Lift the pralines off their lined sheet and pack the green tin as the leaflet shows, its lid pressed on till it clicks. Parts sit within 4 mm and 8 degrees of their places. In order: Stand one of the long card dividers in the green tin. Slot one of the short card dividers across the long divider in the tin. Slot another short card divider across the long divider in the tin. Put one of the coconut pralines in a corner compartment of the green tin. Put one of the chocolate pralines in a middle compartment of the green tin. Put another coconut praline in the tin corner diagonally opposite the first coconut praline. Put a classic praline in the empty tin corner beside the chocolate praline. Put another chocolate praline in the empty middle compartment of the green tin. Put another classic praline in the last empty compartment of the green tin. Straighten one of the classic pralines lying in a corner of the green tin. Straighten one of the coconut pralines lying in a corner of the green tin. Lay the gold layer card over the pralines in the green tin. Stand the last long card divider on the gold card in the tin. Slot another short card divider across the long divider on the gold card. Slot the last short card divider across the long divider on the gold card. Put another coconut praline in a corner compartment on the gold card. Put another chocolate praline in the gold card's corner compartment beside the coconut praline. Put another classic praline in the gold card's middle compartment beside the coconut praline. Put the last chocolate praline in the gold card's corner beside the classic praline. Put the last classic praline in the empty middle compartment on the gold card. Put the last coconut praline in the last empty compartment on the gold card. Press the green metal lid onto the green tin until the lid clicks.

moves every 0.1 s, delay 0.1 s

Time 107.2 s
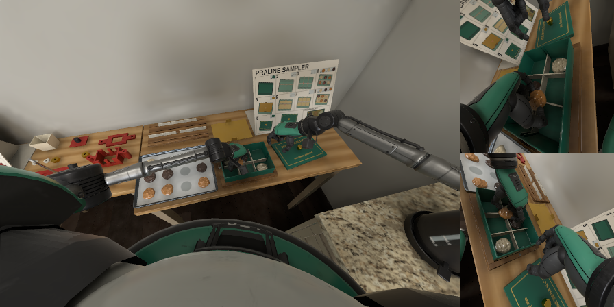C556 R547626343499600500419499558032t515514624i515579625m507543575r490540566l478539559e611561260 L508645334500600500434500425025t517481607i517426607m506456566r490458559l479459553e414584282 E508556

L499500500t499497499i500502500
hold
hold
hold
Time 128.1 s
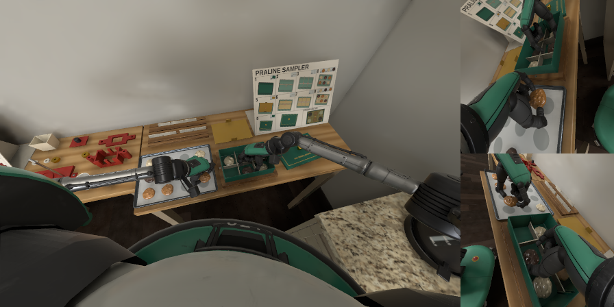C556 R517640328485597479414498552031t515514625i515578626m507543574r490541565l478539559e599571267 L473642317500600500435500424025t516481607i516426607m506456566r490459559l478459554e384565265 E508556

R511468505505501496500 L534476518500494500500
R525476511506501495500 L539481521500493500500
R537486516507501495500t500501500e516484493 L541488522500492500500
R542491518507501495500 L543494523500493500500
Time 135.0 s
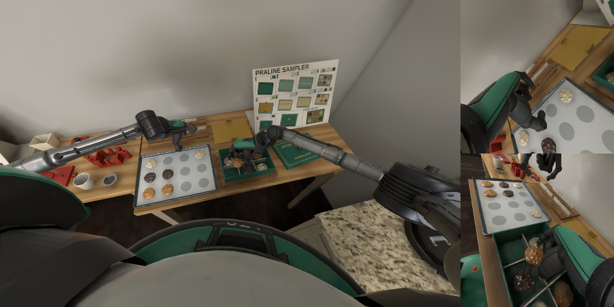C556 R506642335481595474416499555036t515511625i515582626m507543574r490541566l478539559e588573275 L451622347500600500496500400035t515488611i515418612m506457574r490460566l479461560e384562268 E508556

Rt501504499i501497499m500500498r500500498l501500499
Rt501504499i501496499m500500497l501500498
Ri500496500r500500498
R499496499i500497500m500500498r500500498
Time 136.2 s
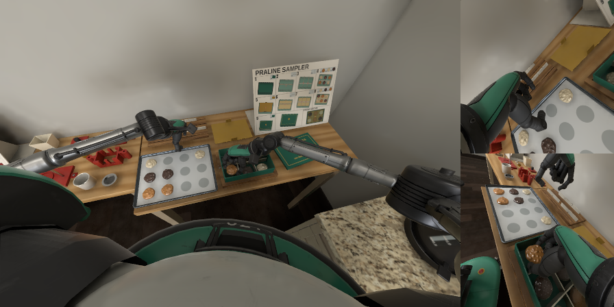C556 R500639323481595474416498555027t515518624i514576625m507543571r490541562l479539557e593572272 L451622347500600500496500400035t515488611i515418612m506457574r490460566l479461560e383562268 E508556

hold
hold
hold
R498507498
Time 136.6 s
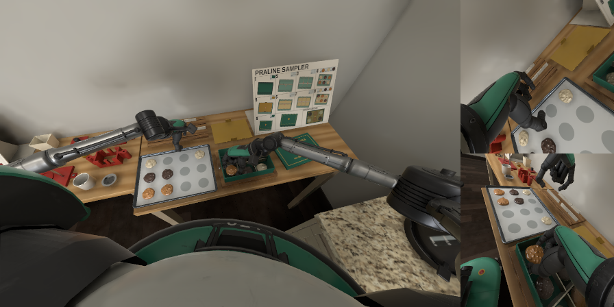C556 R500639323480594474417498555027t515517624i514576625m507543571r490541562l479539557e592572272 L451622347500600500496500400035t515488611i515418612m506457574r490460566l479461560e383562268 E508556

R497513498499499499500
R497515498
R497511499
R496507499
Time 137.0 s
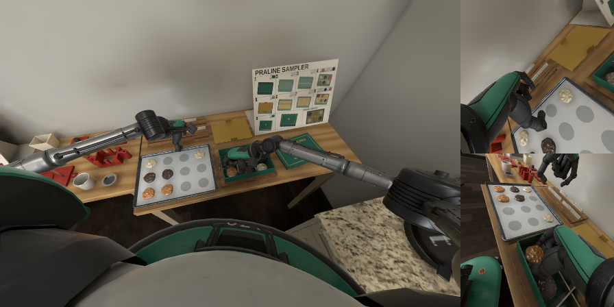C556 R500643323481594473416498555027t515517624i515574625m507543571r490541562l479539557e591573272 L451622347500600500496500400035t515488611i515418612m506457574r490460566l479461560e383562268 E508556

Rt499504500i501500500
R497500499
hold
Rt500503499
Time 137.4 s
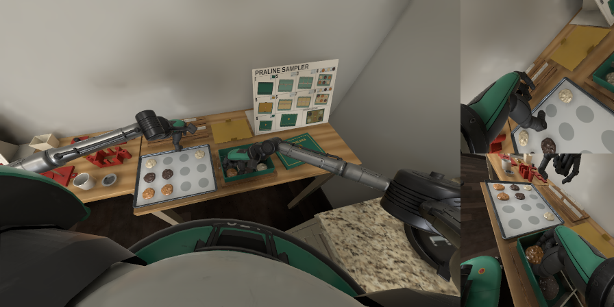C556 R500644323480594473416498555027t514516625i515574625m507543571r490541562l479539557e590574272 L451622347500600500496500400035t515488611i515418612m506457574r490460566l479461560e383562268 E508556

Rt500501500
Rt500499500i500501500
Rt501499500i500502500
Rt501499500i500503500
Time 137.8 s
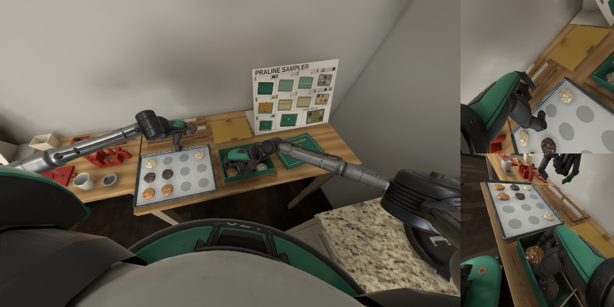C556 R500644323481594473416498555029t514515625i515574625m507543571r490541562l479539557e590574271 L451622347500600500496500400035t515488611i515418612m506457574r490460566l479461560e383562268 E508556

R497500499
Rt501499500
Ri500504500
Rt501499500i500505500
Ri500506500
R497498499
R499490502i501507500
R500480504501500499500t502498500i501507500
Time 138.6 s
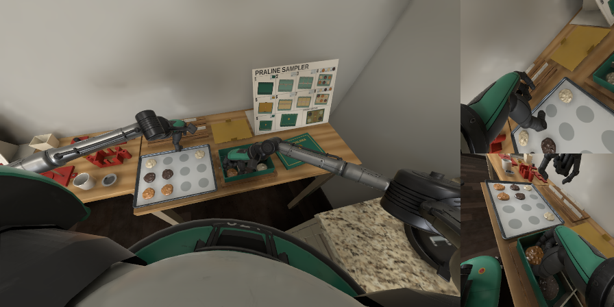C556 R500644323481594473416499555029t513514625i514574625m507543571r490541562l479539557e591574272 L451622346500600500496500400035t515488611i515418612m506457574r490460566l479461560e383562268 E508556

R501468505503502497500
R503463505505504495500t500501500i501505500e514479506
R516472516507505493500i500501500m500500501r500500501l500500501
R528485527508506493500t500502500i500498500m500500502r500500502l500500502
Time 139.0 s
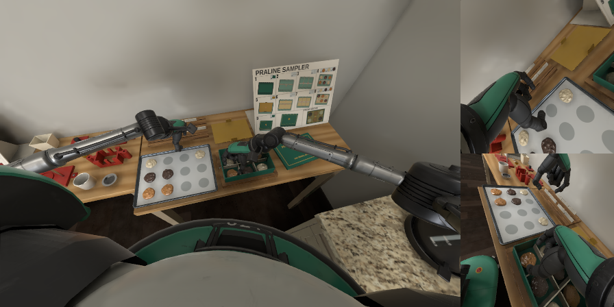C556 R501632325484596478418500557034t515513625i515581625m507543571r490541562l479539557e595568273 L451622347500600500496500400035t515488611i515418612m506457574r490460566l479461560e384562268 E508556

R534492533508507493500m500500503
R536497534508506493500t500501500i500497501r500500502l500500502
R534498534508506493500
R531498531507506493500t500501500i500499500
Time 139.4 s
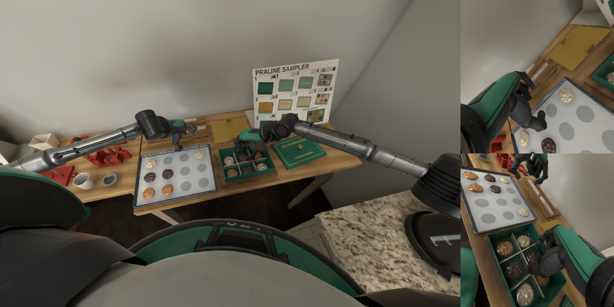C556 R515628338493599491424501565031t515515625i515579625m507543573r490540565l479539559e599563273 L451622346500600500496500400035t515488611i515418612m506457574r490460566l479461560e383562268 E508556

R524498524505504495500m500500501r500500501
R517499516504503496500
R509500508
R503500503
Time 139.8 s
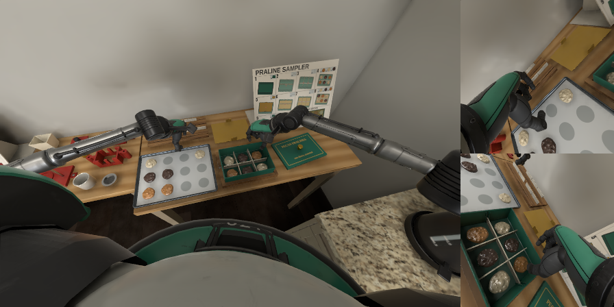C556 R526627350500600499429501570030t515516625i515578625m507543574r490540566l478539559e600561273 L451622347500600500496500400035t515488611i515418612m506457574r490460566l479461560e384562268 E508556

hold
hold
hold
R500500497502497500500t500505500i500495500
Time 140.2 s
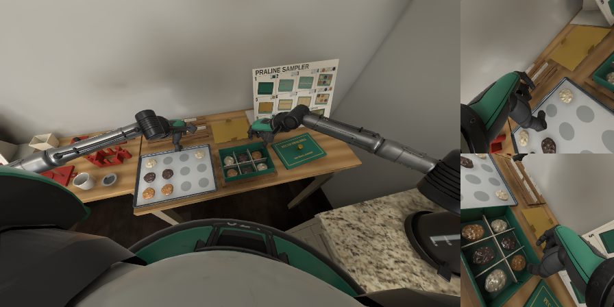C556 R527628350501600500429501570030t515516625i515578625m507543574r490540566l479539559e600561273 L451622347500600500496500400035t515488611i515418612m506457574r490460566l479461560e384562268 E508556

R501501495505494500500e506497496
R502503492507491499500t500505500i500495500
R502503491508488499500t500501500i500499500
R502504490509487499500t501512498i501489498m500500498r500500499l500500499
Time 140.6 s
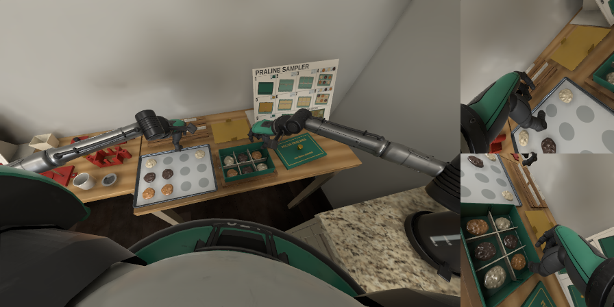C556 R527629348502600509420496560022t515521625i515572625m507543574r490540566l479539559e603560271 L451622347500600500496500400035t515488611i515418612m506457574r490460566l479461560e383562268 E508556

R502504490510487499500t500502500i500498500m499500500r499500500l501500500
R502508491509488499500t501510498i501491498m500500499r500500499l500500499
R501511492507490499500t499496501i499504501m500500501r500500501l500500501
R501515496
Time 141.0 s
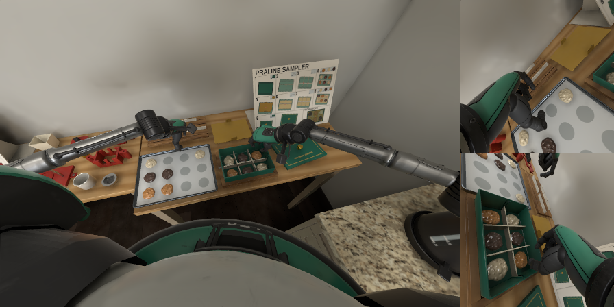C556 R528631345501598522412490546011t516528624i516565624m506543573r490540565l479539559e605561268 L451622347500600500496500400035t515488611i515418612m506457574r490460566l479461560e383562268 E508556

R501517499t499495501
R500511500
R500504500
hold
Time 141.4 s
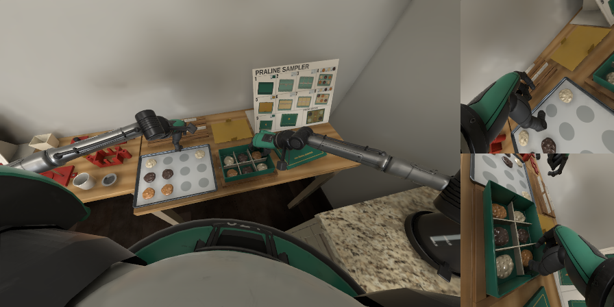C556 R528637344500597523410490543018t515523625i515570625m506543574r490540566l478539560e605563267 L451622346500600500496500400035t515488611i515418612m506457574r490460566l479461560e383562268 E508556

hold
hold
R500507502
R500516504
R501519504500499500500
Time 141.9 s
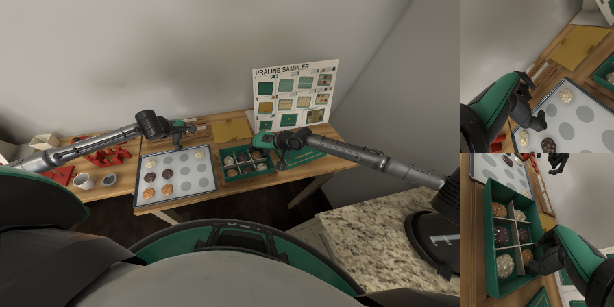C556 R528639345500597523410490543018t515523625i515570625m506543574r490540566l478539560e604563267 L451622347500600500496500400035t515488611i515418612m506457574r490460566l479461560e383562268 E508556

R501517503
R500510502
hold
hold
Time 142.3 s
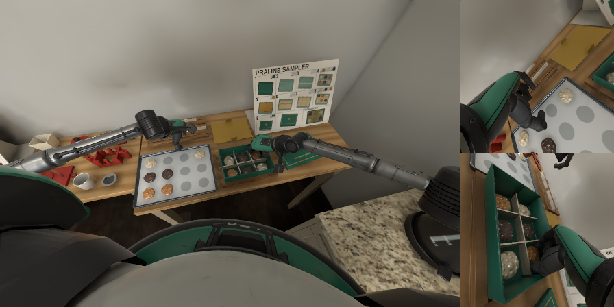C556 R528645346500597523410490543018t515523625i515570625m506543574r490540566l478539560e601566268 L451622346500600500496500400035t515488611i515418612m506457574r490460566l479461560e384562268 E508556

hold
Rt500504500i500497500
R500500500t500506500i500495500
Rt500506500i500495500
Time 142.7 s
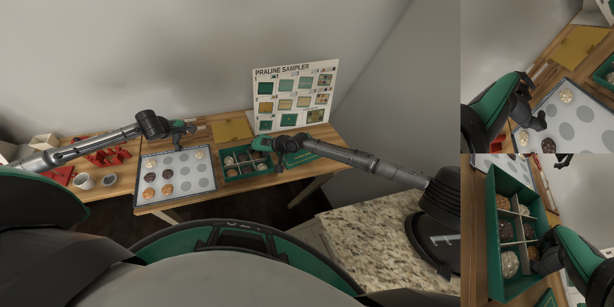C556 R528645346500597523410490543016t515525625i515569625m506543574r490540566l478539560e601566268 L451622347500600500496500400035t515488611i515418612m506457574r490460566l479461560e383562268 E508556

Rt500500499i500494500
Ri500494500
Rt500504499i500496499r500500499l501500499
Rm500500498r500500498l501500498
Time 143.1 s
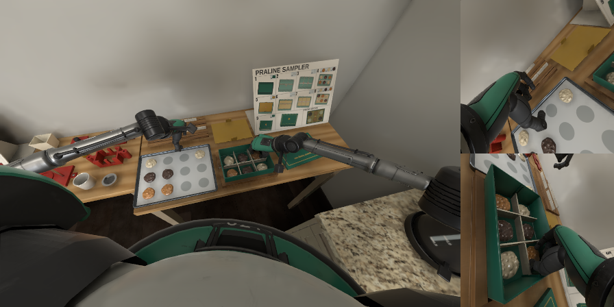C556 R528644346500597523410490543014t515525624i515565626m506543574r490540566l478539560e601566268 L451622347500600500496500400035t515488611i515418612m506457574r490460566l479461560e384562268 E508556

Rt501506500m500500497r500500497
Rl500500498
Rt501504499m500500498r500500498
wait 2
R501501501
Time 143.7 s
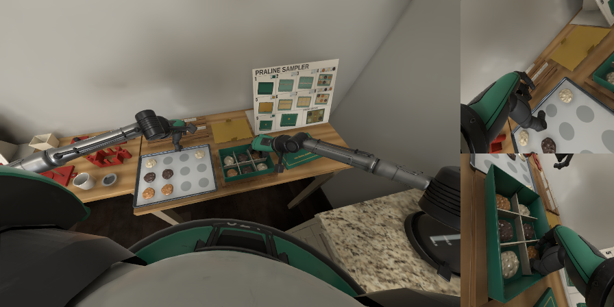C556 R528644346500597523410490543012t515528624i515566626m507544571r490540563l479539557e601566268 L451622347500600500496500400035t515488611i515418612m506457574r490460566l479461560e383562268 E508556

R502501501
R503501501500501501500
R504501502
hold
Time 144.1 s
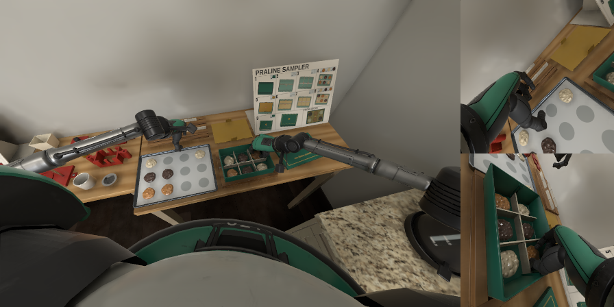C556 R529645347499597523411489543012t515528624i515567626m507544571r490540563l479539557e602566268 L451622347500600500496500400035t515488611i515418612m506457574r490460566l479461560e384562268 E508556

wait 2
Rt500501500i501498500
Rt499500500i500499500
Rt500499500i500501500
Rt500498500i500502500
Ri500502500
Rt500497500
hold
Rt499497500i499501500
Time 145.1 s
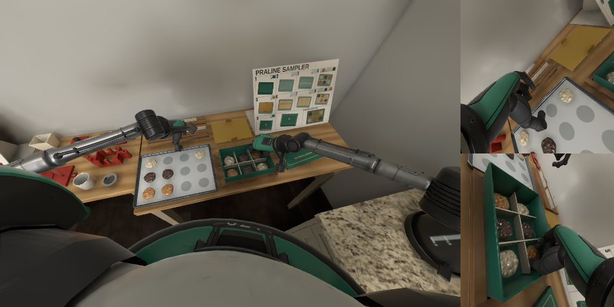C556 R530645347500597523411489544014t516527624i515569626m507544571r490540563l479539557e602566268 L451622347500600500496500400035t515488611i515418612m506457574r490460566l479461560e384562268 E508556

Rt499497500
hold
R501495499t499497500
R502485496500500500500
R502478496499501499500
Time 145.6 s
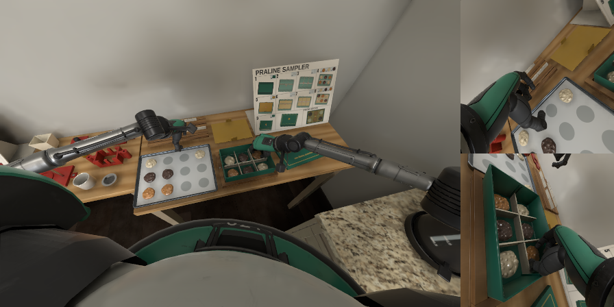C556 R530643346500597523411489544016t516525624i514569626m507544571r490540563l479539557e602566268 L451622346500600500496500400035t515488611i515418612m506457574r490460566l479461560e384562268 E508556

R501478497497503500500
R500479499494507501500
R498479502491512502500t500501501i501500500m500500502r500500501l500500501
R497482506490514502500r500500502l500500502e497492508
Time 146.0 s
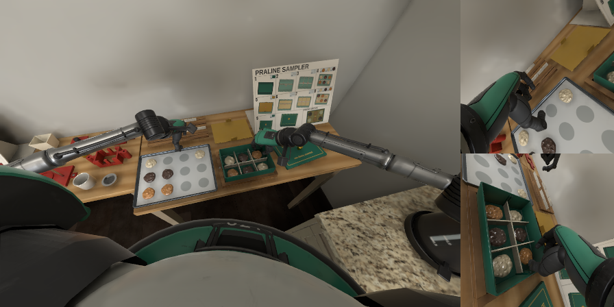C556 R530633345501599515416493554017t515524624i515569626m507543571r490540563l479539557e605562267 L451622347500600500496500400035t515488611i515418612m506457574r490460566l479461560e383562268 E508556

R496486511490515501500t500501500m500500502
R495489513491513501500m500500502r500500502
R496493511493510501500l500500501
R498496508496506501500
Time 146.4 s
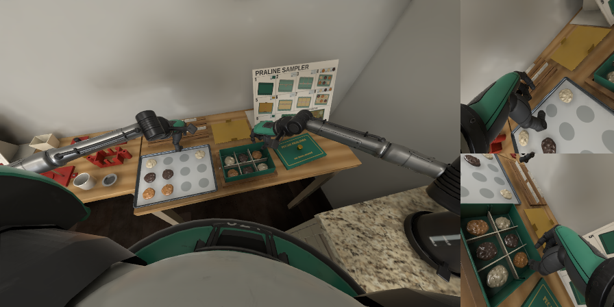C556 R529629349501600503427499568016t515525624i515569626m507543573r490540565l479539559e603561271 L451622347500600500496500400035t515488611i515418612m506457574r490460566l479461560e384562268 E508556

R499498503498502500500
R500499500
hold
hold
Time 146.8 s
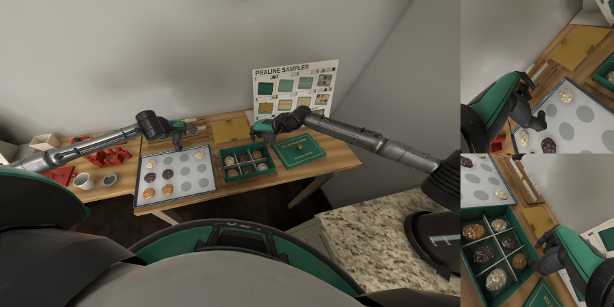C556 R528628350501600500429501571016t515525624i515569626m507543574r490540566l478539560e601560273 L451622347500600500496500400035t515488611i515418612m506457574r490460566l479461560e384562268 E508556

hold
R500501498503497500500t500498500i500501499
R500502495506494499500
R500502492508491498500i500501500
R500502491510488498500
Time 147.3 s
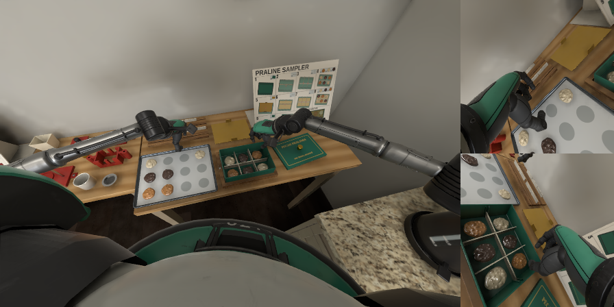C556 R528629349502600506425497566018t515523624i515570625m507543574r490540566l478539560e602561272 L451622347500600500496500400035t515488611i515418612m506457574r490460566l479461560e384562268 E508556

R501504491511487497500
R500505491511487497500
R500507491511488498500
R500510492509490498500
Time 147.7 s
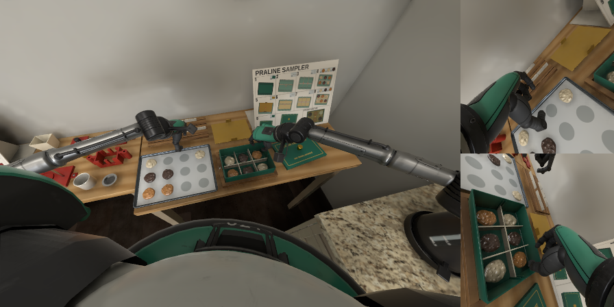C556 R528630346503597523414491550019t515523624i515571626m507543574r490540566l478539560e605561268 L451622347500600500496500400035t515488611i515418612m506457574r490460566l479461560e384562268 E508556

R501515495505494499500
R501518499502498500500
R500513500
hold
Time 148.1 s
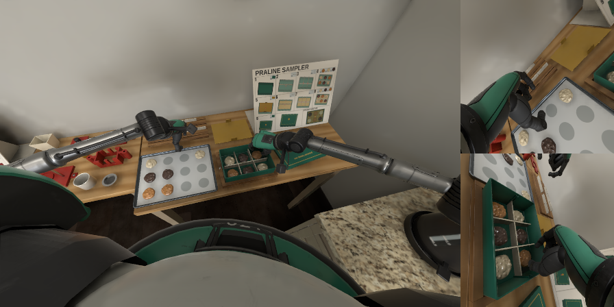C556 R528637345502596529410489542019t515523624i515571626m507543574r490540566l478539560e605563266 L451622347500600500496500400035t515488611i515418612m506457574r490460566l479461560e384562268 E508556

hold
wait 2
R500508503
R501516505500500499500
R501519505
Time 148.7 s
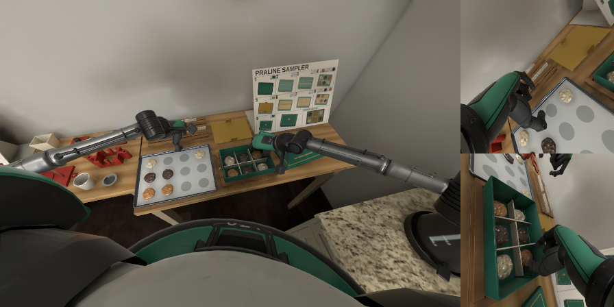C556 R529638345502595530410489543019t515523624i515571626m507543574r490540566l478539560e605564267 L451622347500600500496500400035t515488611i515418612m506457574r490460566l479461560e384562268 E508556

R501516505
R501509504500500500500
hold
hold
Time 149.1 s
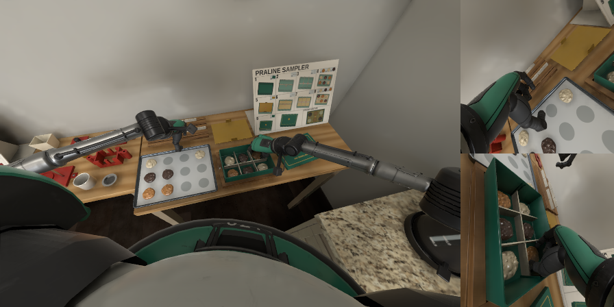C556 R529645347503596529410490543019t515523624i515571626m507543574r490540566l478539560e602566268 L451622347500600500496500400035t515488611i515418612m506457574r490460566l479461560e384562268 E508556

hold
R500500500t500502500i500497500
Rt500505500i500495500
Ri500495500
Rt500501500i500498499
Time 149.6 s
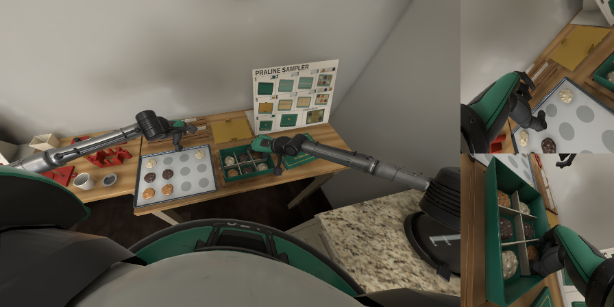C556 R529645347503596529410490542016t515525624i515568626m507543574r490540566l478539560e602566268 L451622347500600500496500400035t515488611i515418612m506457574r490460566l479461560e384562268 E508556

Rt500501499i500498499m500500499r500500499l501500499
Rt500503499i500496499m500500498r500500498l501500498
Rm500500497
Rt500503500r500501498l500500498
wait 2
Rm500500499
hold
R501500499
R502500499
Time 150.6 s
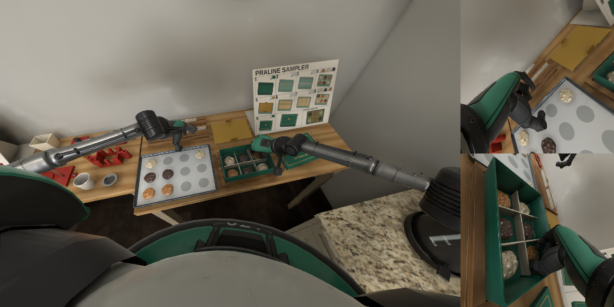C556 R529645347503596529410490542014t515526624i515566625m507544570r490541563l479539557e602566268 L451622347500600500496500400035t515488611i515418612m506457574r490460566l479461560e384562268 E508556

R503501498
R503501498
hold
hold
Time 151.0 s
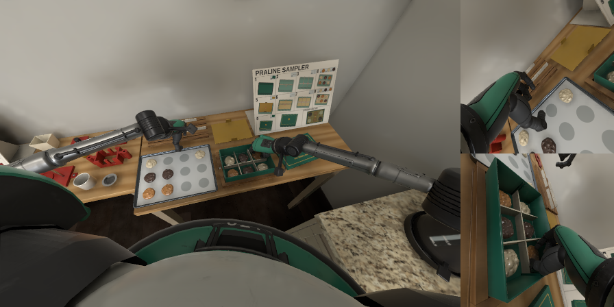C556 R530645347503596529410490542013t515527624i515566625m507544570r490541563l479539557e602566267 L451622347500600500496500400035t515488611i515418612m506457574r490460566l479461560e384562268 E508556

hold
Ri500498500
Rt501500500i501500500m499500502r500499501l500500501
Rt500498500i500502500r500500502l500500502
Rt500497500i500503500m500500502
Rm500500502r500500502l500500502
Ri500502500m500500502
R501500500t500497500i500502500
hold
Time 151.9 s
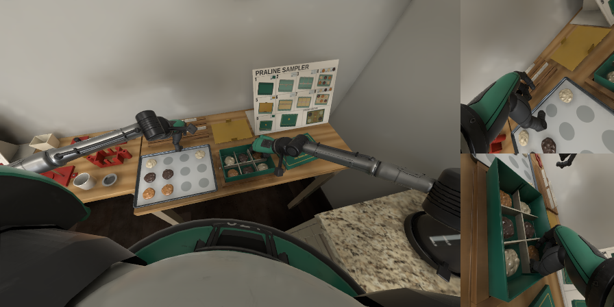C556 R530645347504596529410490543016t515525624i515569625m506543573r491541566l479539559e602566268 L451622347500600500496500400035t515488611i515418612m506457574r490460566l479461560e384562268 E508556

R501495499t500497501
R501487496i499500500
R501481495499500501500t500497501i500499500
R500480496498502501500i500499500
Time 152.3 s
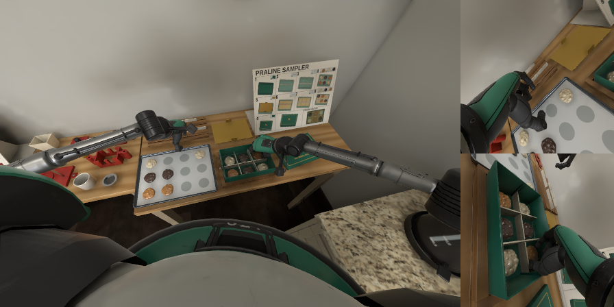C556 R530643346504596529410491543018t515524625i515571625m506543574r491540566l479539560e604565267 L451622346500600500496500400035t515488611i515418612m506457574r490460566l479461560e384562268 E508556

R499481498496505501500e505491501
R499483500492508502500t500501499
R499484503490511503500t500502499
R499485505489512503500
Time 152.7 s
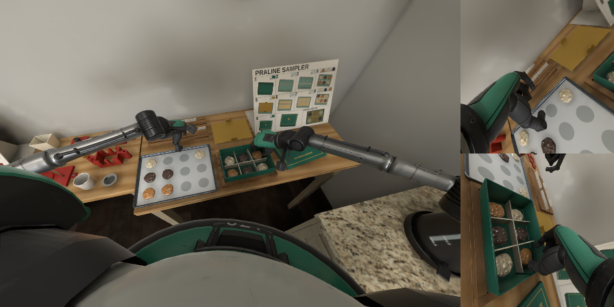C556 R530635345504597522414492550019t515522625i515570625m506543574r491540566l479539560e606562267 L451622347500600500496500400035t515488611i515418612m506457574r490460566l479461560e384562268 E508556

R498487508490512503500
R497490512490511503500
R497493512491510502500
R498495510493508502500
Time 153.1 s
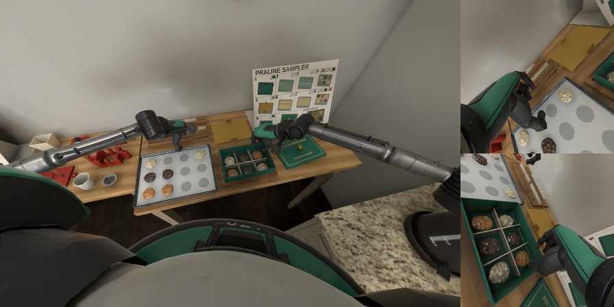C556 R529629347501600507424497565018t515524624i515570625m506543574r491540566l479539560e603561270 L451622347500600500496500400035t515488611i515418612m506457574r490460566l479461560e384562268 E508556

R498497506496505501500
R499498503
hold
hold
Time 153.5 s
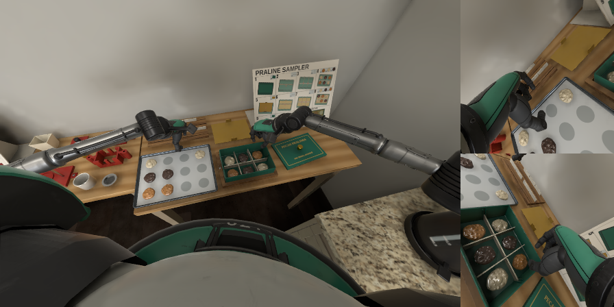C556 R528628350500600499430500571018t515524624i515570625m506543574r491540566l479539560e601560273 L451622347500600500496500400035t515488611i515418612m506457574r490460566l479461560e384562268 E508556

hold
hold
R497500498501504501500t500499500i500501500
R493500497501508501500
R490501495501512501500
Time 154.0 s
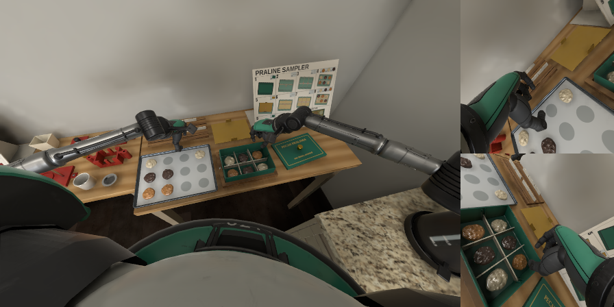C556 R528628350499600500431499573018t515524624i515570625m506543574r491540566l479539560e601561272 L451622346500600500496500400035t515488611i515418612m506457574r490460566l479461560e384562268 E508556

R487501493501515502500
R485501493501517502500
R485501493501518502500
R485501494501518502500
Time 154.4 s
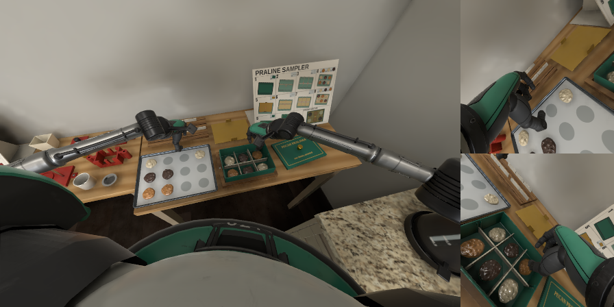C556 R523629348497600502448497585019t515523624i515571625m506543574r491540566l479539560e600565271 L451622347500600500496500400035t515488611i515418612m506457574r490460566l479461560e384562268 E508556

R485501494501518502500
R485501493502518502500e488514500
R484501493502517502500
R485501493501517502500
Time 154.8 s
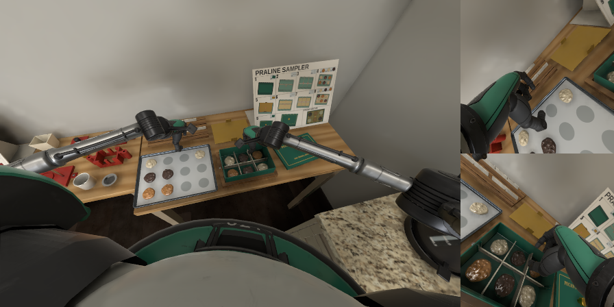C556 R515629345494600506477493597019t515523624i515571625m506543574r491540566l479539560e594573270 L451622346500600500496500400035t515488611i515418612m506457574r490460566l479461560e384562268 E508556

R485501494501518502500
R485501493501518502500
R485501493501518502500
R484501493502518502500
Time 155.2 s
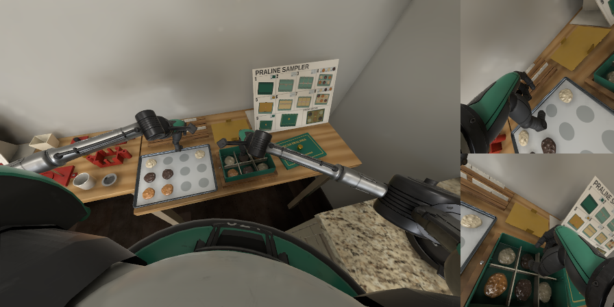C556 R509629342492599509504491600019t515523624i515571625m506543574r491540566l479539560e585580270 L451622347500600500496500400035t515488611i515418612m506457574r490460566l479461560e384562268 E508556

R484501494502518501500
R485501493501518501500e474510503
R486502494501517502500e475508503
R486505494501516502500
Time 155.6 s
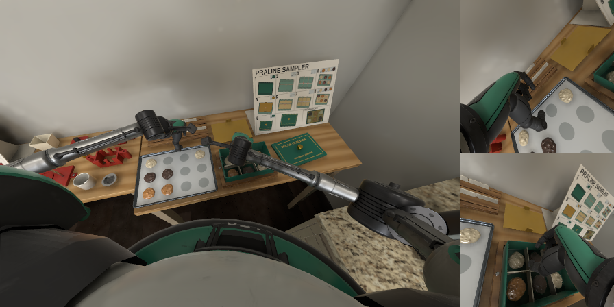C556 R503630340492599513528490596019t515523624i515571625m506543574r491540566l479539560e577584270 L451622347500600500496500400035t515488611i515418612m506457574r490460566l479461560e384562268 E508556

R488509495501514501500
R493514498501508500500
R497518499
R499513500
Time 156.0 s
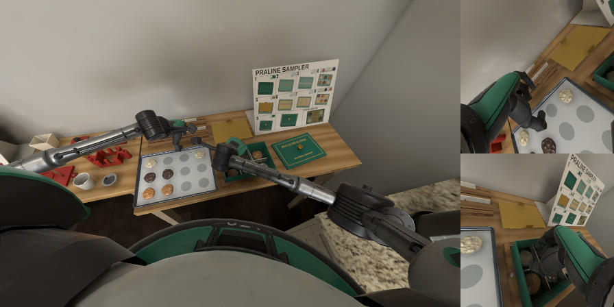C556 R498634338493598516546489588019t515523624i515571625m506543574r491540566l479539560e568587270 L451622347500600500496500400035t515488611i515418612m506457574r490460566l479461560e384562268 E508556

hold
hold
hold
hold
R500507501
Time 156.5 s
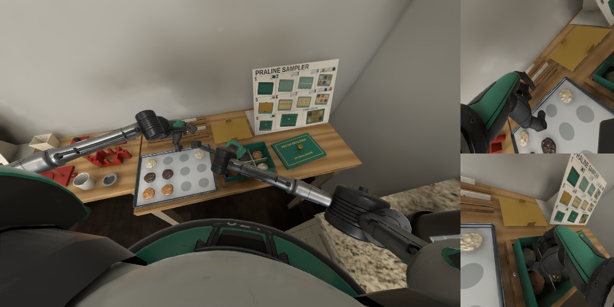C556 R498637338493598516546489588019t515523624i515571625m506543574r491540566l479539560e567588269 L451622347500600500496500400035t515488611i515418612m506457574r490460566l479461560e384562268 E508556

R499515503500501501500
R498518504
R498516504
R499510502
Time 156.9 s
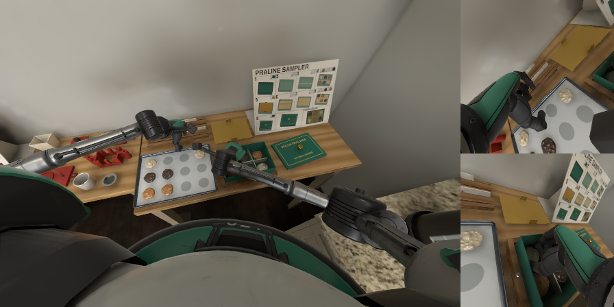C556 R497642339492598516547490588019t515523624i515571625m506543574r491540566l479539560e565589269 L451622347500600500496500400035t515488611i515418612m506457574r490460566l479461560e383562268 E508556

hold
hold
Rt501499501
Rt501501500i500498500
